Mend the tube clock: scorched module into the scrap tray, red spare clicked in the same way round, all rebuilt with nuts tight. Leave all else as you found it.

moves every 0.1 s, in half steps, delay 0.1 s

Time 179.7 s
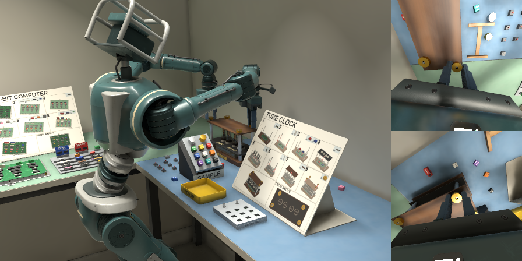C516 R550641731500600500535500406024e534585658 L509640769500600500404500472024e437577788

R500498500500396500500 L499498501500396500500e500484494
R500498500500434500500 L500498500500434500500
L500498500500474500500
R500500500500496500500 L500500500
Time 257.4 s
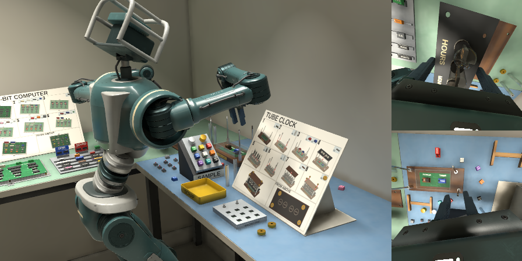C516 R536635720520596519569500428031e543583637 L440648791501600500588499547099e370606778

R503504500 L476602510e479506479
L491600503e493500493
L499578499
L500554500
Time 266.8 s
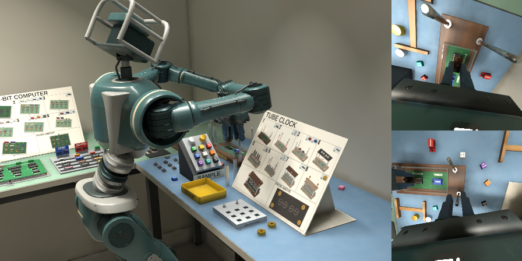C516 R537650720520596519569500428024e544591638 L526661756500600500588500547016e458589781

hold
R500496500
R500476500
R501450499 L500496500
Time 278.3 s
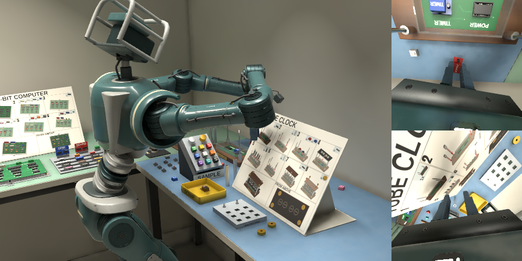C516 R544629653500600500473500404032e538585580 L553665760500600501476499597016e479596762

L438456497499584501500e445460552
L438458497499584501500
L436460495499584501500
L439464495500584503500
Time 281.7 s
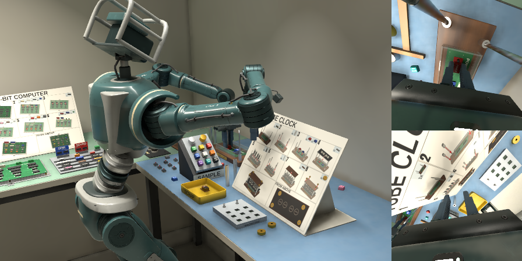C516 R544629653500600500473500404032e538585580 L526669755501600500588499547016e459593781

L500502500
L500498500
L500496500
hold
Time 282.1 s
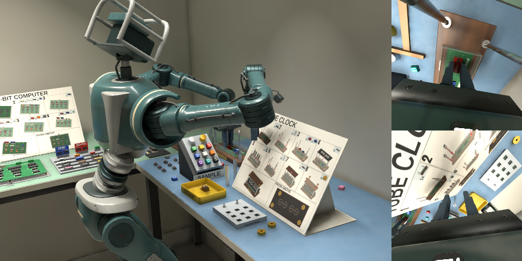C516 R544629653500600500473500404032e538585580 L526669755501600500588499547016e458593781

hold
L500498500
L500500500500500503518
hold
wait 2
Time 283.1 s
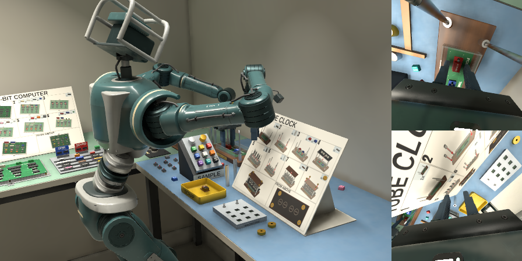C516 R544629653500600500473500404032e538585580 L526666755500600500588500547034e459593781

L499396501500500500503e486450500
L489390506e477448503
L470396513499500501513e462454510
L438420528e432466525
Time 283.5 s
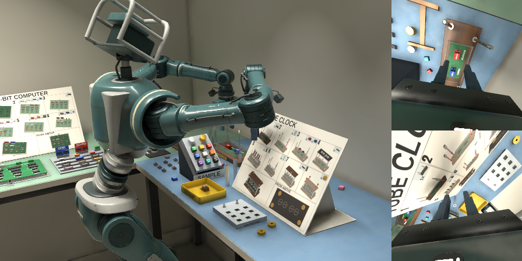C516 R544629653500600500473500404032e538585580 L524643756500600500588500547041e453580782

L406450542500500500512
L385476552
L378496556500500500513
L375510556
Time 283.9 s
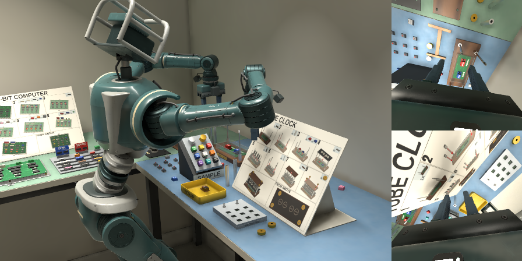C516 R544629653500600500473500404032e538585580 L504633765501600500588499547062e429580791

L374516554500500503513
L372518556e364538502
L372518556499500501513
L371518554
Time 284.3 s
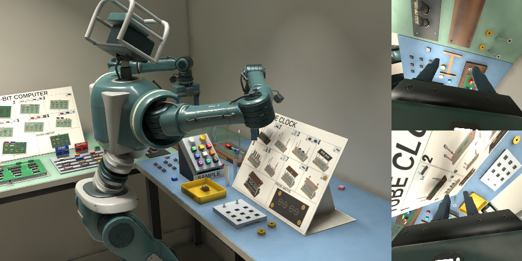C516 R544629653500600500473500404032e538585580 L481636776501600500588499547080e408586793

L372518556500500503513
L372518556
L374522554501500501510
L387538550
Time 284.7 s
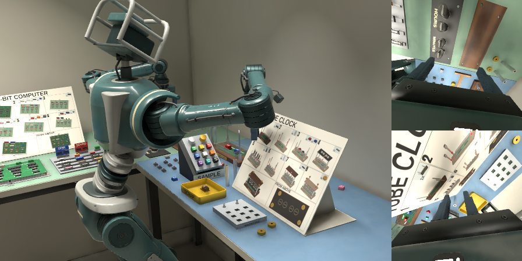C516 R544629653500600500473500404032e538585580 L454639787500600500588500547101e380600785

L406556542e430550440
L442564527500500503500
L474558511
L491536503
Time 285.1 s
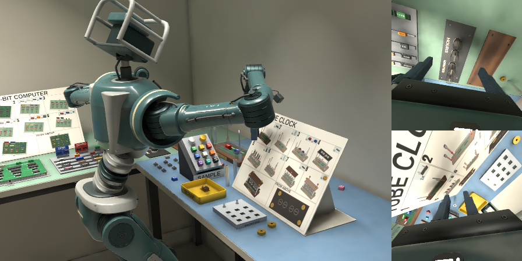C516 R544629653500600500473500404032e538585580 L434651796500600500588500547109e364611773

hold
hold
hold
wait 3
L504522496
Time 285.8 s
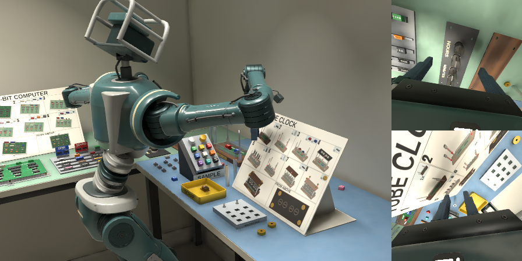C516 R544629653500600500473500404032e538585580 L434654796500600500588500547109e364611772

L506546492
L506566486e497502497
L507574484e500502500
L507566487e503500503
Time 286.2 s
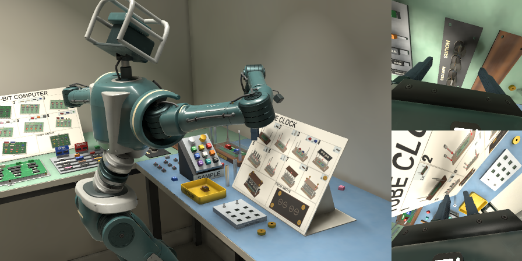C516 R544629653500600500473500404032e538585580 L435663794500600500588500547109e363610772

L504552493
L501540499
L499530499
L499518499
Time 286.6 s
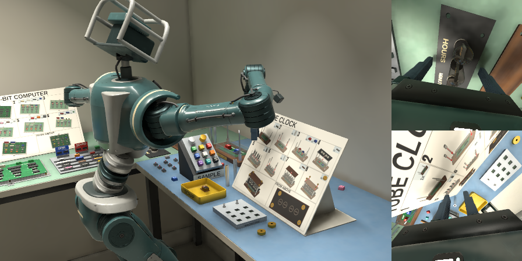C516 R544629653500600500473500404032e538585580 L436675793500600500588500547109e364610773

L500506500
hold
L500500500500500500479
hold
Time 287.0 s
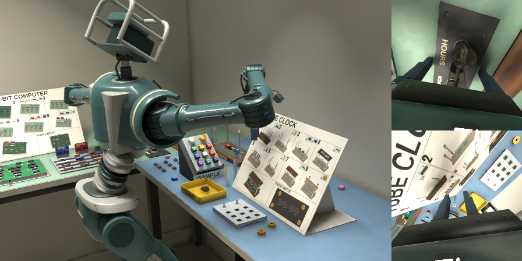C516 R544629653500600500473500404032e538585580 L436677793500600500588500547109e364609773

hold
hold
hold
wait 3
L501482501
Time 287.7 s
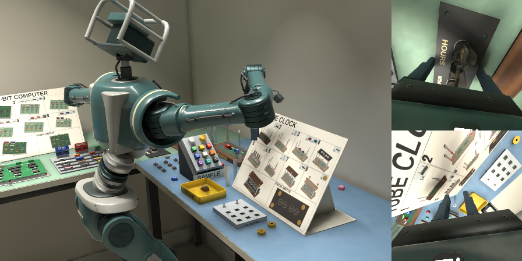C516 R544629653500600500473500404032e538585580 L436677793500600500588500547099e364609773

L506464500
L528450489
L555442476
L584434465
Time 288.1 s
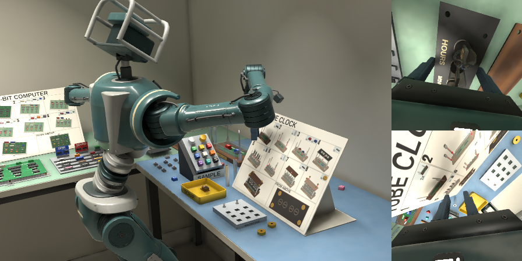C516 R544629653500600500473500404032e538585580 L440669791500600500588500547099e368607777

L602430458
L611426455
L609426454
L609428454e616430537
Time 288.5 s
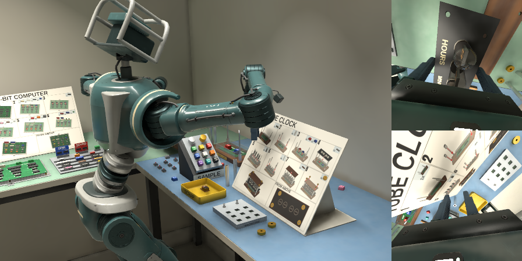C516 R544629653500600500473500404032e538585580 L458656783500600500588500547099e383599787

L611428453e620426525
L611426455e617428511
L611428453e619434498
L609428454e615438485
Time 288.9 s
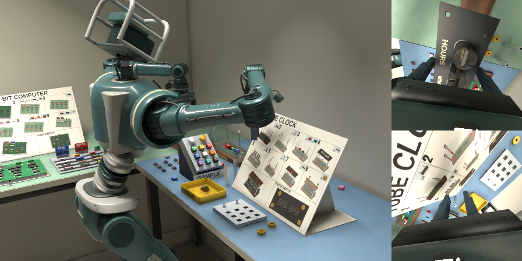C516 R544629653500600500473500404032e538585580 L481641773499600500588501547099e409584792

L609426454e610444475
L611428455e609450465
L611432453e608456455
L612444451e606466448
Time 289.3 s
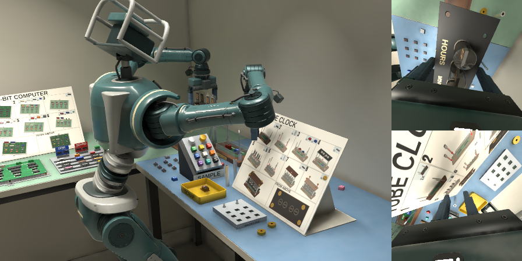C516 R544629653500600500473500404032e538585580 L504625763499600500588501547099e434572787

L606466454501500499500e601480445
L579522467e574506464
L547572482e543528486
L518588496e518536504
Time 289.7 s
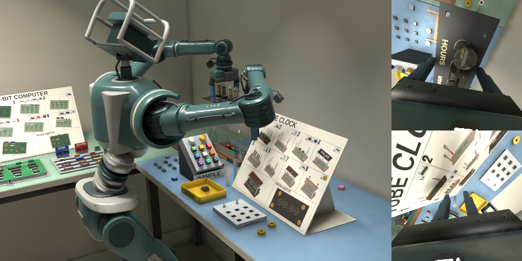C516 R544629653500600500473500404032e538585580 L527622753499600500588501547099e457570776

L503576500e504532510
L497552500e500522508
L499532501e499510504
L499514501e499506504
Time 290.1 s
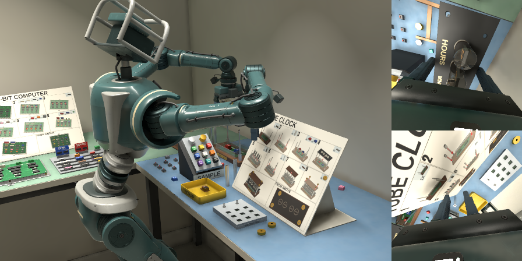C516 R544629653500600500473500404032e538585580 L528636753500600500588500547099e458575777

Le497504503
hold
L500498500
hold
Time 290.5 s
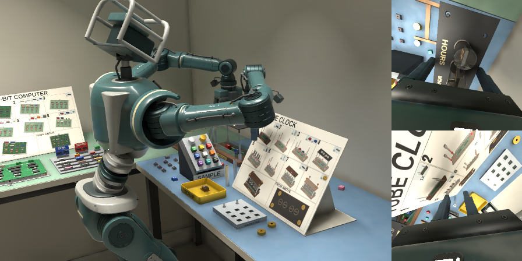C516 R544629653500600500473500404032e538585580 L528638753500600500588500547099e458575778

hold
hold
L499500499499500499500
L499504499
L500506500500500497500
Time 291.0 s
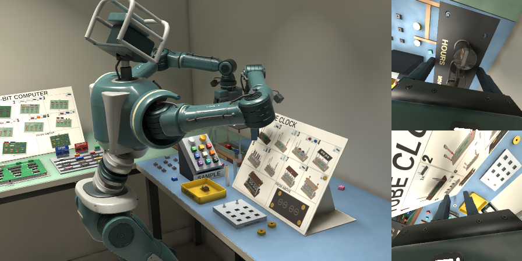C516 R544629653500600500473500404032e538585580 L528638753500600500588500547099e458576778

L500508500
L500510500
L499508499
L499504499
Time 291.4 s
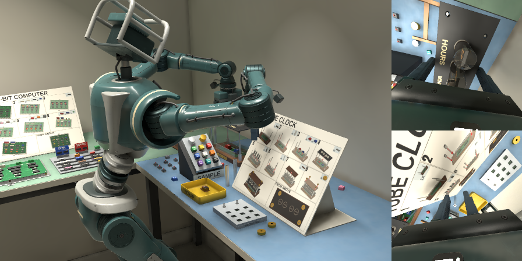C516 R544629653500600500473500404032e538585580 L528640753501600500588499547099e457576778

hold
hold
hold
L500500500504500490500
L499500499510502482500
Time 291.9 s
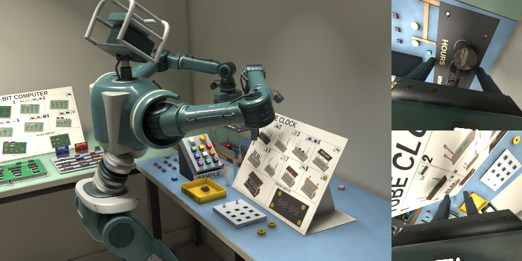C516 R544629653500600500473500404032e538585580 L528641753501600500588499547099e457577778

L497500500509502486500
L499504499503500494500
L499510499
L499514499
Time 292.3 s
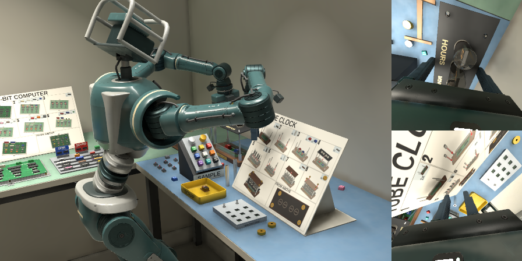C516 R544629653500600500473500404032e538585580 L528641753510599505588489547099e454576780

L497510500
hold
hold
hold
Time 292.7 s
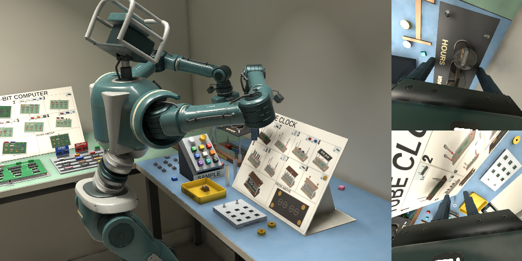C516 R544629653500600500473500404032e538585580 L528643753510599505588489547099e455577780

L500508500496500507500
L500520500491502514500e520510492
L500534500491502514500e524514490
L500542500496500510500
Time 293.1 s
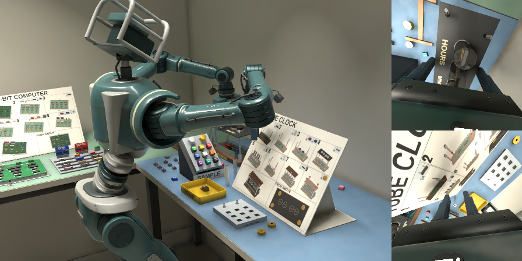C516 R544629653500600500473500404032e538585580 L528648753503600501588497547099e458579779

L499550499
L500552500
L500550500
L500544500
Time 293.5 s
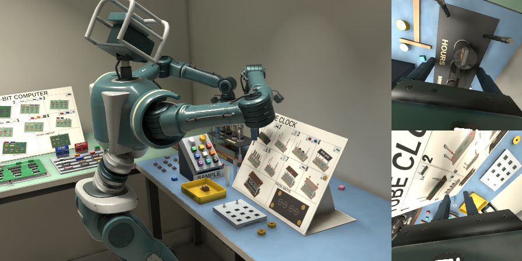C516 R544629653500600500473500404032e538585580 L528658753501600500588499547099e460583779

L500534500
L500524500
L499512499
hold
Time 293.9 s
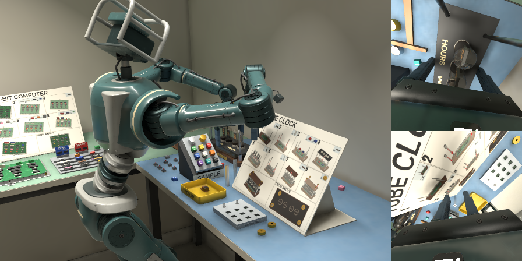C516 R544629653500600500473500404032e538585580 L528664753500600500588500547099e461588779

hold
L501504499500500500511
hold
hold
hold
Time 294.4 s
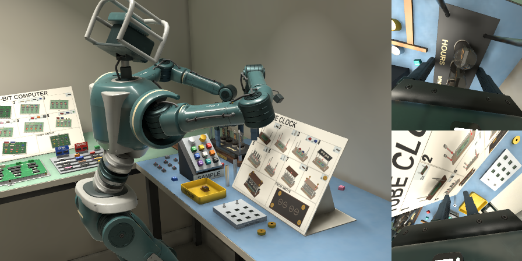C516 R544629653500600500473500404032e538585580 L528664753500600500588500547099e461588779

hold
hold
R494496508500510500500 L500484500
R486492525500528500500 L499458501e490474501
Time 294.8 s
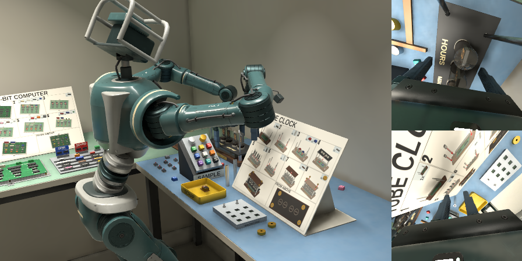C516 R544629653500600500473500404032e538585580 L528665753500600500588500547110e461588779

R477490542500544500500 L500428503e490460499
R471492554500556500500 L500406503e484454499
R467498558500562500500 L496398518500500500487e476458504
R467504561500566500500 L487406544e463464511
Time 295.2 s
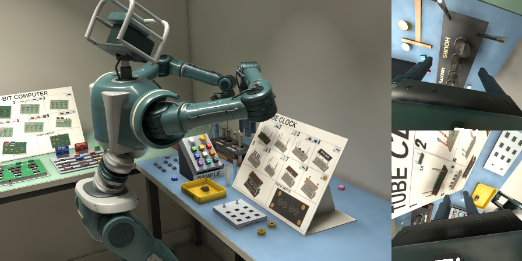C516 R540627661500600500447500415032e540582587 L528651753501600500588499547110e459581779

R466514562500566500500 L478424569499500501468e455472517
R467528561500564500500 L471444590
R470544552500558500500 L468462602500500500460
R476558544500550500500 L465476604500500500460
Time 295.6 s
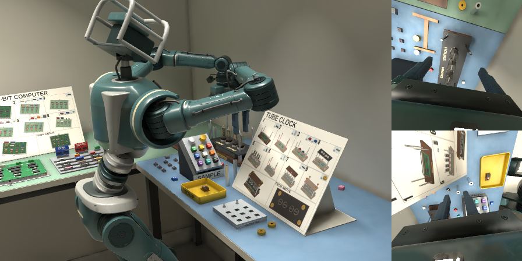C516 R532631676500600500411500454032e544579603 L522633769500600500588500547110e447575784

R481566532500538500500 L467496603500502500460
R489574523501524499500 L467522600501502501460e469516517
R494570511501514499500e507524516 L473554583501500501460e477522514
R497556506e504520510 L481580558501500501460e487534513
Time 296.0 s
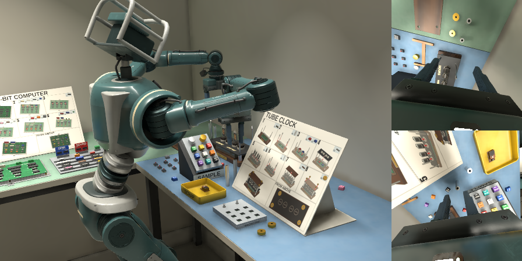C516 R529644682500600499403500476032e546583609 L516633788500600500589500546079e441578787

R499538501e503516503 L488588534500500500463e494538511
R500524500e501512501 L494576514e501530507
R500512500e501506499 L499548504
Re500502503 L500522500
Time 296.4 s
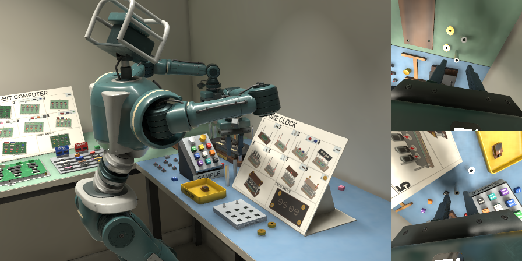C516 R528653682500600500402500478032e547586611 L514650797500600499589500546043e440585789

R500502500
hold
hold
hold
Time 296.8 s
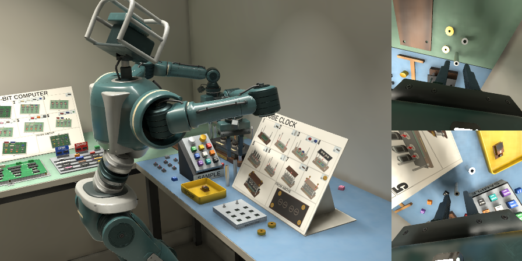C516 R528654682501600500402500478032e547587611 L514653797500600500589500546033e440586789

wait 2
R500518500500500500497 L501518499500500500496
R500536500500500500494 L500536497500500500493
R500544500 L500546497
R500538500 L499540499
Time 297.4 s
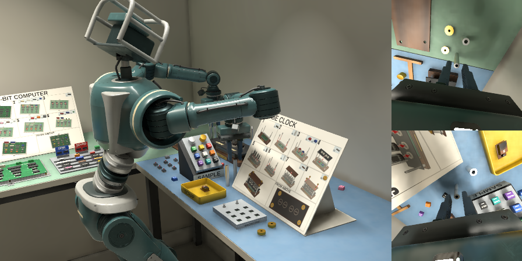C516 R528659682500600500402500478026e547589612 L514658797500600500589500546026e441588789

R500524500 L500524500
R500508500 L500508500
hold
R500500500500500500482 L500500500500500500482
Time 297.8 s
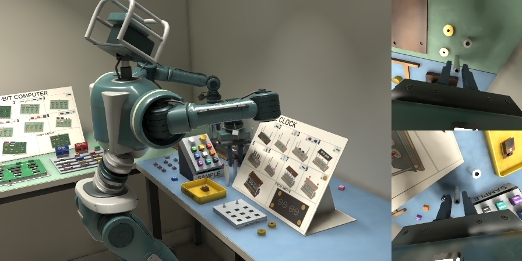C516 R528663682500600500402500478026e547591612 L514662796500600500589500546026e441590789

R500500500
hold
hold
hold
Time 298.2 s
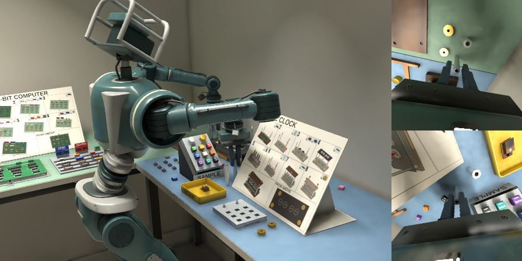C516 R528663682500600500402500478012e547591612 L514662797500600500589500546026e441590789

hold
hold
hold
hold
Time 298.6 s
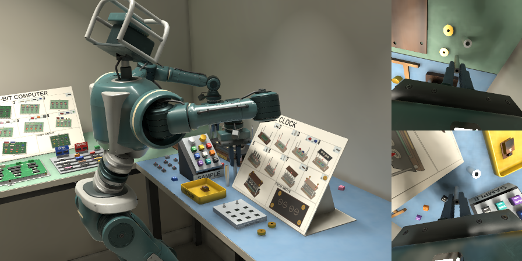C516 R528663682500600500402500478012e547591612 L514662797500600500589500546013e441590789

hold
R500482500 L500478500
R501462504500504500500 L500454494
R510448524501516501500 L499432479501500501500e492466497
R521444550501528499500 L499418459e492456494
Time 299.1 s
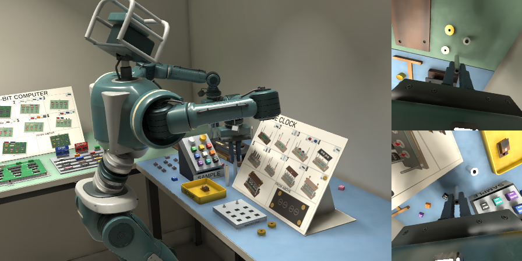C516 R529656684500600500401500483012e547588613 L514654795500600500589500546013e440586789

R528442568501538499500 L497408446501500501500e490454493
R529440578501546499500 L496406442501500501500e494458491
R531440579503548500500 L498404441501500501500e497456489
R531440579504546499500 L498404441503500503500e502454484
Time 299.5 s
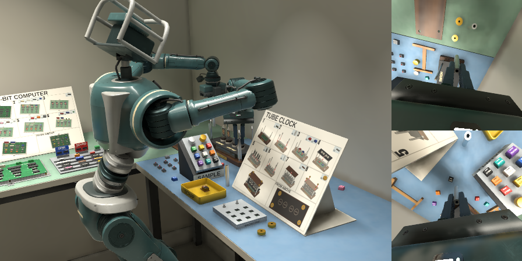C516 R536643700501600501401501515012e545582626 L513634783500600502589500546013e439577787

R531440579503546497500 L496404439e504454482
R531440579503548497500 L498410438501500501500
R531440579504546499500 L496442436501500501500
R531444577504544499500 L496482439501500501500
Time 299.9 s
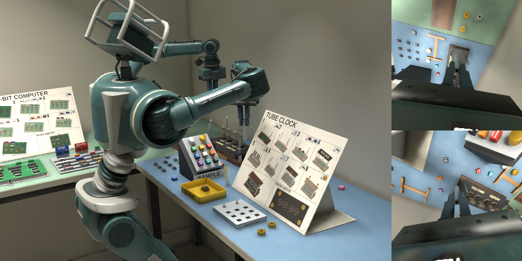C516 R541632715502600502410501544012e542578637 L512617771499600503589500546013e439570785

R527454564503538500500 L497522460501500501500
R521464550503530500500 L500542483
R513478527501516499500 L500534497
R504492510
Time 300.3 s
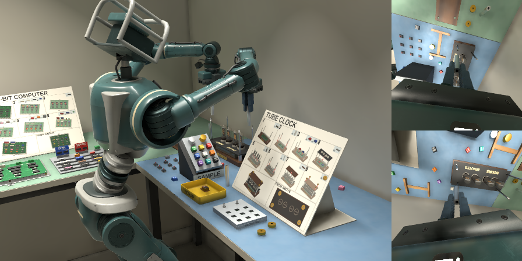C516 R546623727503600504424500565012e535575650 L511622764498600504589500546013e441569784

hold
hold
hold
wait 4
R508504509 L493504510
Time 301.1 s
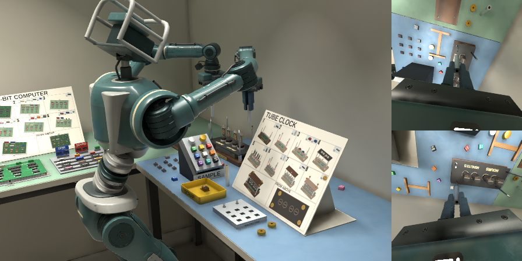C516 R547623727503600504424500565012e535575652 L511622764498600504589500546013e441570784

R515510516 L489508520e486500506
R513510516 L490510518
R507508510 L494508511
R504508504 L496508504
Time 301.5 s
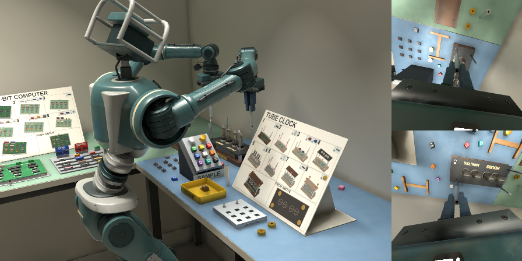C516 R549624730503600503424500565012e533577655 L510623767498600504589500546013e439570785

R503510503 L499510501
R501510501 L500512500
R500510500 L500510500
hold
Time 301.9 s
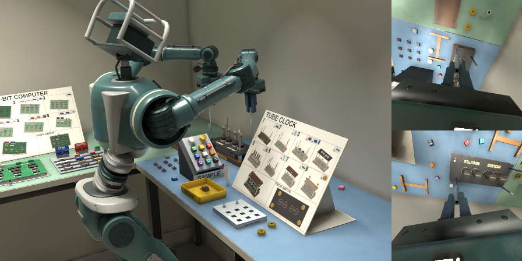C516 R549626730503600504424500565012e533577655 L509625768498600504589500546013e439571785

hold
R500500500
hold
L500502500
R499502499 L501504499
R497506497 L501506499
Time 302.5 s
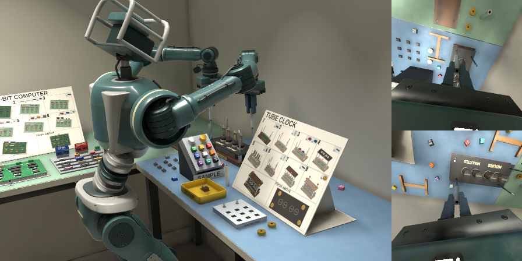C516 R549627730503600504424500565012e534578655 L509626768498600504589500546013e439572786

R497508497 L501508499
R499510499 L501510499
R499512499 L501510499
R499512499 L501510499
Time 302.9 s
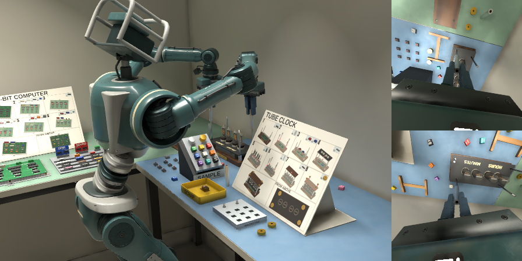C516 R549629730504600504424500565012e534578654 L510628768498600504589500546013e439572786

hold
hold
hold
R501506501497500503500 L499506501497500497500
